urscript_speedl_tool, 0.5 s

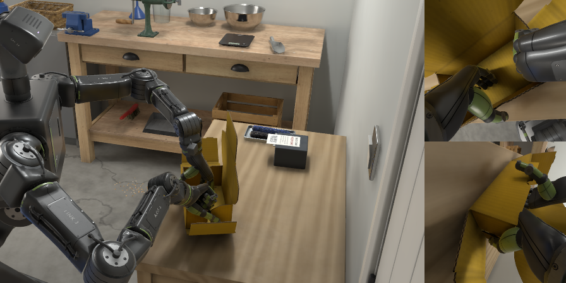R 31 836 1125, 76 65 -9, -2 16 99, 0, tips 14 38 124, 17 50 125, 6 46 63, -10 43 56, -22 42 51. L -44 838 1238, -43 89 -15, -89 -44 -8, 68, tips 14 -1 124, 21 -83 125, 5 -84 124, -13 -84 122, -26 -83 111. Base. Camera 871, 1 47 88, 100 -3 0

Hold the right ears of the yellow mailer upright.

speedl(in_tool([0.000, 0.000, 0.002, 0.00, 0.00, 0.00]), a=5) # right
rq_move(255) # right
set_thumb([0.000, 0.000, 0.000]) # right
set_index([0.000, 0.000, 0.000]) # right
set_middle([0.000, 0.000, 0.000]) # right
set_ring([0.000, 0.000, 0.000]) # right
set_little([0.000, 0.000, 0.000]) # right
speedl(in_tool([0.015, 0.108, -0.154, 0.00, 0.00, 0.00]), a=5) # left
rq_move(70) # left
set_thumb([-0.001, -0.002, 0.000]) # left
set_index([0.000, 0.000, 0.000]) # left
set_middle([0.000, 0.000, 0.000]) # left
set_ring([0.000, -0.012, 0.000]) # left
set_little([0.001, -0.008, -0.001]) # left
set_base([0.000, 0.000, -0.002])
